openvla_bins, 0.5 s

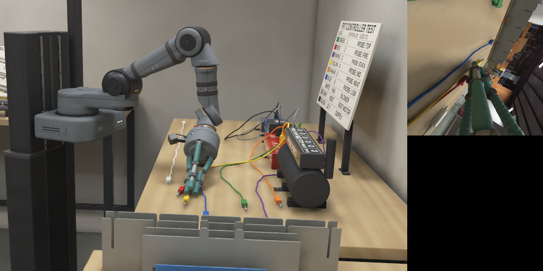R -33 143 1382, -17 68 -71, 82 -31 -48, 11. Base. Camera 1347, 3 -97 -23

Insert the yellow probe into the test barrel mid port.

128 128 128 128 128 128 0 128 128 128
